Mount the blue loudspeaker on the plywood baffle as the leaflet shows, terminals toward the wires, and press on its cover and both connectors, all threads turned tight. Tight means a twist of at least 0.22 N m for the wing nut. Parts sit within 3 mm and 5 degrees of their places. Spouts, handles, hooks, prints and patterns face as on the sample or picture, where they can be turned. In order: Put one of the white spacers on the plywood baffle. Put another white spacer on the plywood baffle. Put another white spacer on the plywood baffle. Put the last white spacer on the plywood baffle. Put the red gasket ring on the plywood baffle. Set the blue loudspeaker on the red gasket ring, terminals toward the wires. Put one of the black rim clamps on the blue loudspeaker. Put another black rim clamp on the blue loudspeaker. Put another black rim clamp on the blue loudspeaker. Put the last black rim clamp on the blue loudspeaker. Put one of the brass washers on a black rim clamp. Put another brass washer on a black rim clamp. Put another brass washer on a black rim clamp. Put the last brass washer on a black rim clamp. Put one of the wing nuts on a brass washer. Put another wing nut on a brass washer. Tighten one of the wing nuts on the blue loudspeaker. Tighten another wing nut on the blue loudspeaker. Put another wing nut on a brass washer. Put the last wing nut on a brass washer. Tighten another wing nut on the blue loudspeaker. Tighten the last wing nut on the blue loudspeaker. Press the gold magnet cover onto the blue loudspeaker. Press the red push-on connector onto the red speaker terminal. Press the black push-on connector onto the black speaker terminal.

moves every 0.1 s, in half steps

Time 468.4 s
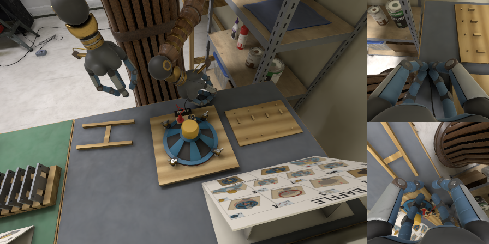C556 R439618367517598496588487547036t500472679i528500679m500528679r473500679e374560459 L523649387567571521569450447010t500515676i512500676m502485676r486503675e514572465

Li491500495
Lt500498499i496500498m498506497r504497498
Lt500503502i504500503m498499501r497497502
hold
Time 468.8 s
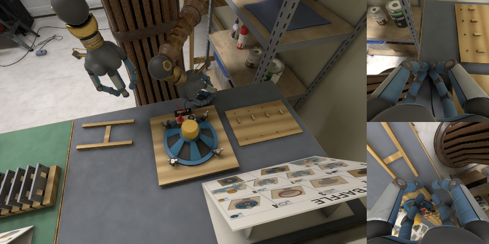C556 R439618367517598496588487547036t500472679i528500679m500528679r473500679e374560459 L523649387567571521569450447010t500515677i512500676m502485677r486503675e514572465

L505498504500492500500t500504501i505500502m498498501r496497502
L508496502500486500500t500505501i507500502m498495502r494497503
L506496500t500506501i509500502m499493502r492497503
Lt500505501
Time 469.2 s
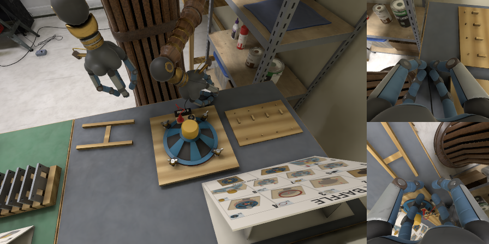C556 R439618367517598496588487547036t500472679i528500679m500528679r473500679e374560459 L524649387566571525572450451021t500521678i520500678m501481678r480501678e514572463

Lm499496501r494498502
Lt500497500i497500500m499501501r500499501
Lt500495500i495500500m499503501r503499501
L501502504t500495500m500504501r504499501
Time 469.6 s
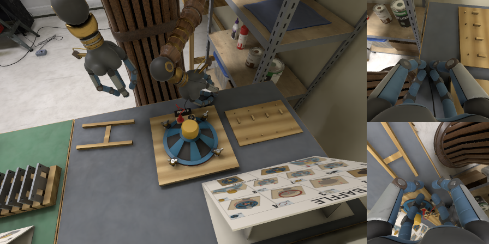C556 R439618367517598496588487547036t500472679i528500679m500528679r473500679e374560459 L524649387566571525572450451018t500519679i519500679m500481679r481501679e514572463

L501504502t500495500i495500500m500505500r505499500
Lt500495500i495500500m499506500r506499500
L501502502t500495500i495500500m498507499r506498499
Lt500495500i494500500m498507499r507498499
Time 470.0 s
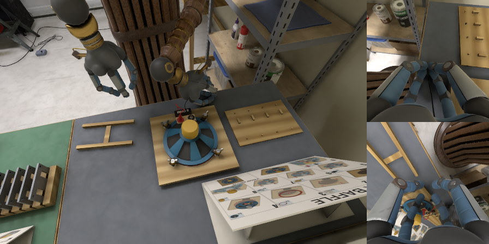C556 R439618367517598496588487547036t500472679i528500679m500528679r473500679e374560459 L524649387566571525572450451008t500513679i514500679m503485680r484503680e514572463

L501502504t500495500i494500500m497508499r508497499
L501502504500498500500t500495499i494500499m497509498
Lt500495499m497507497
L503502503500500500500t500494497i491500495m496511494r510497495
